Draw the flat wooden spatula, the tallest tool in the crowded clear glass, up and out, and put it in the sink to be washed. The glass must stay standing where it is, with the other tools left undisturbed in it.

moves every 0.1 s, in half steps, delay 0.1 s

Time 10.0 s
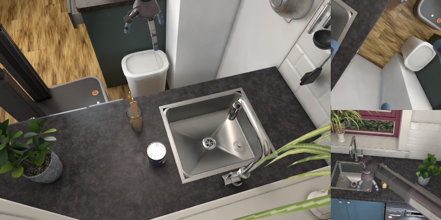C559 R485655426500600500463500593142t500418647i571541647m429541647e461593435

hold
R500500500500516500500t500506500i495497500m505497500
R500500500500540500500t500512500i490494500m510494500
R500500500500574500500t500511500i490494500m510494500
R500500500500602500500t500509499i491495499m509495499
R500500500500620500500t500506500i497498500m503498500
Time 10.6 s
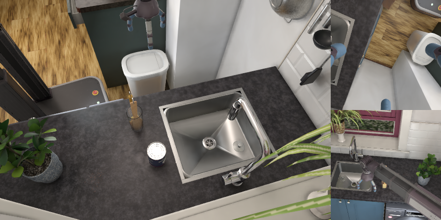C559 R485655426500600500492500600123t500430647i560535647m440535647e461593435

R500500500500628500500t500505500i496498500m504498500
R500500500500630500500t500498501i494497501m506497501
R500500500500632500500t500508501i481489500m519489500
R500500500500632500500t500501500i500500499m500500499
R500500500500632500500t500508500i494497500m506497500
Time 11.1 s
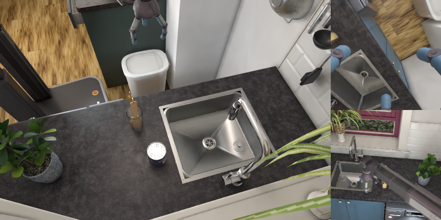C559 R485655426500600500579500561098t500438648i547527647m453527647e461593435

R500500500500630500500t500497499i509505499m491505499
R500500500500630500500
R500500500500626500500
R500500500500620500500
R492500481502596499500
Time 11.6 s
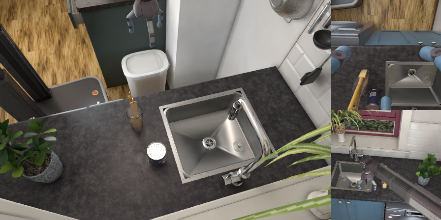C559 R485655426500600500594500467111t500436647i554531646m445531646e461593435

R481500449504562499500
R466500420506536498500
R457500402505524496500
R451500398505522496500
R447500399505522496500
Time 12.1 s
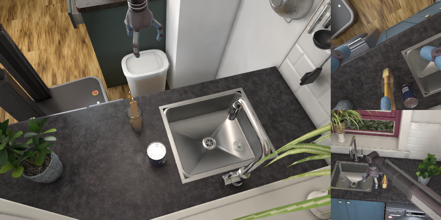C559 R479655412502600503572501430112t500436647i555532646m445532646e457593424

R447500405505520496500
R450500417505518496500
R462500436503514497500
R472500456502512499500
R484500474
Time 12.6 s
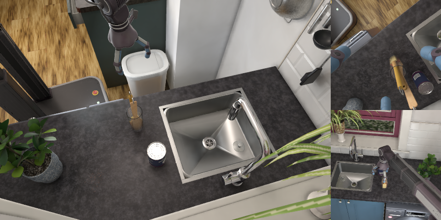C559 R468655393505600507561502421112t500436647i555532646m445532646e446593405

R492500488
R497500497500500500500
hold
hold
R499500498t500502500i499499500m501499500
R494498493503502495500t500509500i494497500m506497500
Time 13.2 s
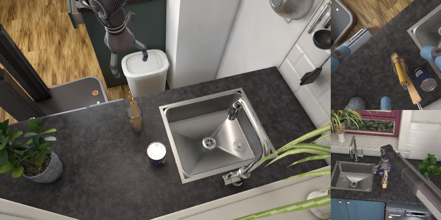C559 R467655391505600507560503420111t500436647i555532646m445532646e444593402

R488498489505504490500t500514500i489494500m511494500
R483494478511508480500t500510500i489494500m511494500
R480488468515510475500t500506500i489494500m511494500
R481482458519512467500t500503500i489494500m511494500
R484476453521512465500t500504500i490494500m510494500
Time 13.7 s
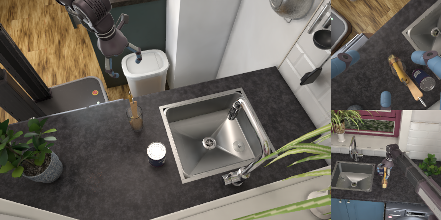C559 R464653386518597514556501417082t500449647i542524646m458524646e436593396

R490470451522514462500t500506500i490494500m510494500
R493464448522514462500t500510500i490494500m510494500
R497458449522514462500t500512500i496498500m504498500
R499452446520514461500t500512500i496498500m504498500
R499448448520514461500t500503499i495497499m505497499
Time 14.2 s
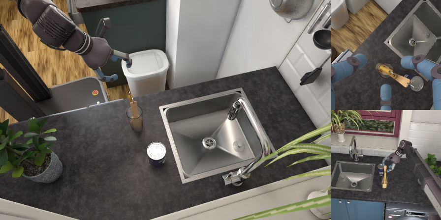C559 R463645375547585526547501412054t500462647i529517646m471517646e420593380

R499442448520514461500t500510497i484490495m516490495
R500438452522514462500t500501500i500499500m500499500
R498434452522514462500t500510498i493496497m507496497
R498430457522514462500t500499502i507504503m493504503
R496428459520514463500t500499501
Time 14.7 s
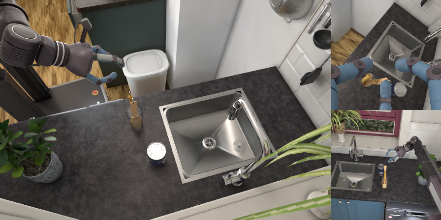C559 R464631364572562532538504407034t500472645i521512644m479512644e407593367

R497424461520516463500i506504502m494504502
R497422463520516463500
R496424466521514465500
R497430470518512468500
R499446475514508475500
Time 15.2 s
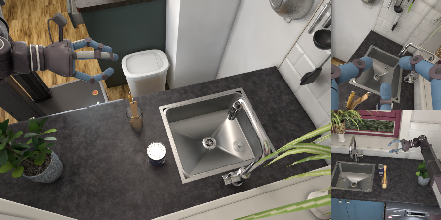C559 R463614356589534530529509405046t500469646i527516646m473516646e398593360

R499462484509506483500
R500478492505504490500
hold
hold
hold
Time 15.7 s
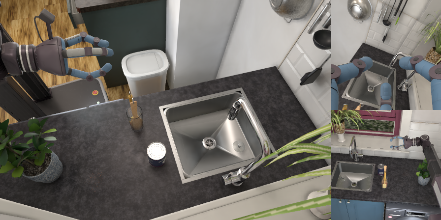C559 R463607353593522528526512404046t500469647i527516646m473516646e395593358

hold
R500502500
R500508500e502508499
R500518500e502518499
R502530499e500530500
R500540500e500538500
R500548500e500546500
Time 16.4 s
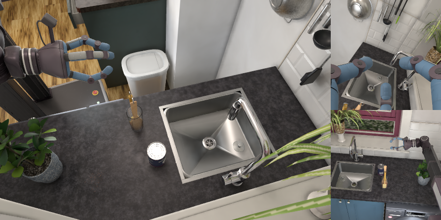C559 R463611353593522528526512404046t500469647i527516646m473516646e395596358

R500556500e500552500
R500566500e502554499
R500568500e502554499
R500566500e502554499
R500560500e500554500
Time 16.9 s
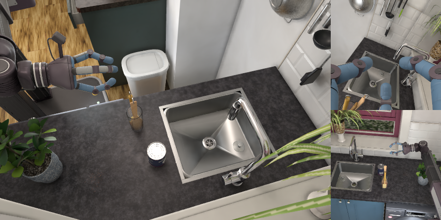C559 R463624353593524528526512404046t500469647i527516646m473516646e395608358

R500558500e500554500
R500560500e500554500
R500560500e500554500
R500560500e500554500
R500560500e500554500
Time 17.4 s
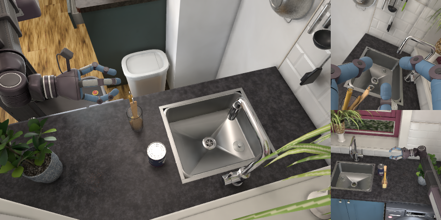C559 R463636353593524528526512404046t500469647i527516646m473516646e395620358

R500560500e500554500
R500558500e500554500
R500558500e500554500
R500558500e500554500
R500558500e500554500
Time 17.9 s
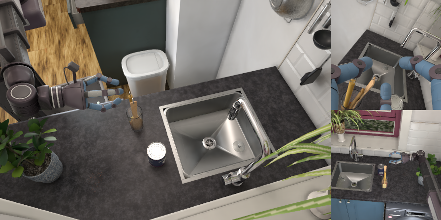C559 R463649353593524528526512404046t500469647i527516646m473516646e395633358

R500560500e500554500
R500560500e500554500
R500560500e500554500
R501560502e500554500
R501558502e500554500
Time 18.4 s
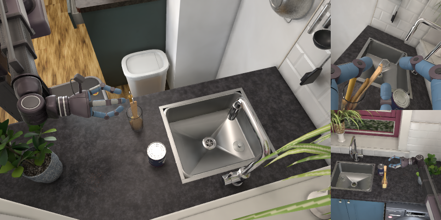C559 R463661353593524528526512404046t500469647i527516646m473516646e395645358

R500558500e500554500
R500556500e500554500
R500552500e499554498
R500544500e500552500
R500534500e499538498
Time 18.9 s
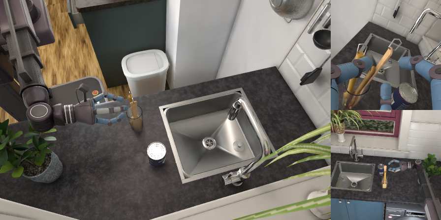C559 R463673353593523528526512404046t500469647i527516646m473516646e395658358

R500522500e500524500
hold
hold
hold
R506498500500494500500t500503500i498498500m502498500
R515498500500490500500t500505500i496498500m504498500
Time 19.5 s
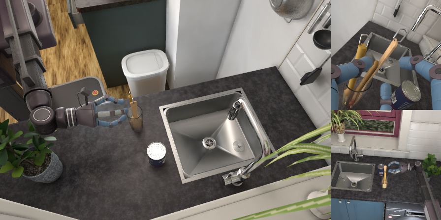C559 R463677353593522528526512404046t500469647i527516646m473516646e395663358

R519500501500490500500i496498500m504498500
R520500504t500504500i496498500m504498500
R519500507t500503499i496498499m504498499
R521500506500498500500t500510496i488493495m513493495
R523500506t500502499i498499499m502499499
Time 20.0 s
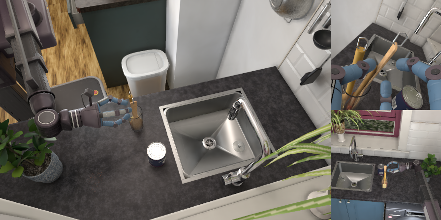C559 R467677354592522533531512406034t500475646i522513646m478513646e399663356

R521500506500498500500t500506498i493495497m507495497
R517500508t500495503i505503503m495503503
R514500506
R512500505
R511500503
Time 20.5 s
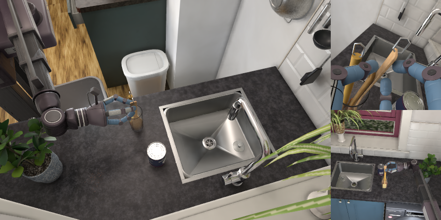C559 R471677355591522534532512406027t500477646i518511646m482511646e403663356

R507498502
Rm499500500
hold
R501500502
hold
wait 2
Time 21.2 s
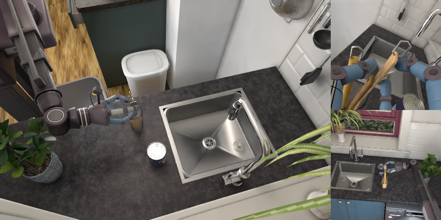C559 R473677356591522534532512406032t500476647i520512647m479512647e404663357

Rt500506500i496497500m504497500
hold
Rt500506500i496497500m504498500
Rt500506500i495497500m505498500
Rt500506500i495498500m505498500
Rt500506500i495498500m505497500
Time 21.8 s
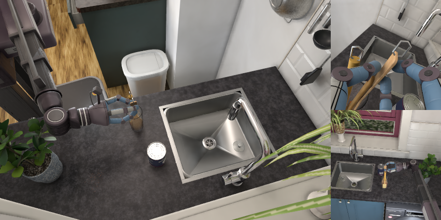C559 R473677356591522534532512406018t500484647i515508647m485509647e404663357

Rt500506500i495497500m505497500
Rt500506500i495497500m505497500
Rt500501499i495497500m505497500
Ri494496499m500499499
Ri494495499
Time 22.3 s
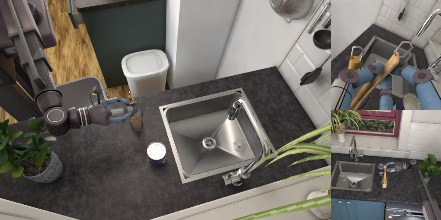C559 R473677356591522534532512406007t500488648i509506648m491506648e404663357

Rt500510496i494495496m508495496
Rt500519490i483489486m520488487
Rt500527484i474483476m529483478
Rt500527483i472482474m528482476
hold
